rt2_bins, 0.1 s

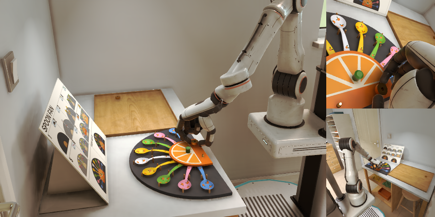R 506 213 29, -1 -1 -100, 79 -62 0, 13, tips 24 41 155, 25 89 156, 9 62 95, -13 57 86, -30 57 77. Base. Camera 732 1252 627, -10 -91 -39, -99 12 -2

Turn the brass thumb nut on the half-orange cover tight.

0 128 128 128 127 128 159 229 128 128 128 128 128 128 128 128 130 128 128 129 128 128 129 128 128 128
